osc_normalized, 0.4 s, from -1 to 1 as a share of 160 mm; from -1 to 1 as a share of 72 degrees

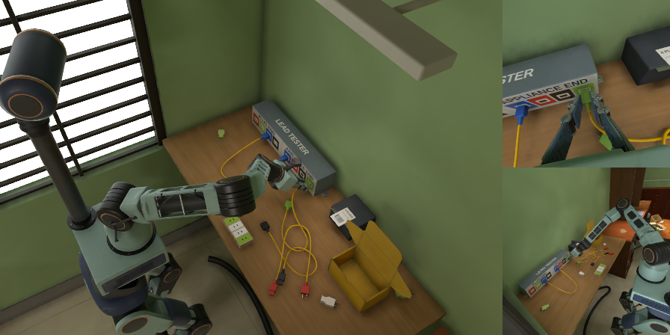R 664 -47 61, 67 -4 -74, -4 -100 1, 21. Base. Camera -63 -806 1378, 35 54 -76, 85 -53 1

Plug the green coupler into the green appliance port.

[0.065, -0.005, 0.004, -0.005, -0.007, -0.006, 1.00, 0.000, 0.000, 0.000]
